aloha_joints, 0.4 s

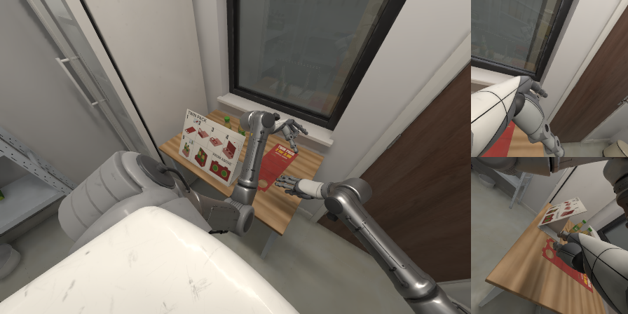R joints 43 20 -59 100 58 -61 -21, 532 106 157, 6 6 -100, -4 100 5, 40, tips 30 104 101, 29 155 105, 5 165 110, -19 157 105. L joints 26 -4 26 114 35 -89 30, 666 224 331, 21 -82 -54, -97 -24 -1, 74, tips 9 10 133, 17 -112 134, 7 -47 80, -10 -43 72. Torso joints 900. Base. Head 45 48. Camera 112 57 797, 47 47 -74, 71 -71 0
[0.459, -0.064, 0.452, 1.987, 0.617, -1.557, 0.522, 0.71, 0.009, 0.010, 0.133, 0.017, -0.112, 0.134, 0.007, -0.047, 0.080, -0.010, -0.043, 0.072, 0.753, 0.342, -1.034, 1.741, 1.005, -1.061, -0.372, 0.38, 0.030, 0.104, 0.101, 0.029, 0.155, 0.105, 0.005, 0.165, 0.110, -0.019, 0.157, 0.105, 0.900, 0.000, 0.000, 0.000, 0.784, 0.834]

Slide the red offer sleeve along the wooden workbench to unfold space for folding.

[0.460, -0.064, 0.452, 1.987, 0.617, -1.558, 0.522, 0.71, 0.009, 0.010, 0.133, 0.017, -0.113, 0.135, 0.006, -0.047, 0.080, -0.010, -0.043, 0.072, 0.785, 0.337, -1.048, 1.739, 1.057, -1.122, -0.332, 0.38, 0.030, 0.104, 0.101, 0.029, 0.156, 0.104, 0.005, 0.165, 0.110, -0.019, 0.156, 0.105, 0.900, 0.000, 0.000, 0.000, 0.784, 0.834]
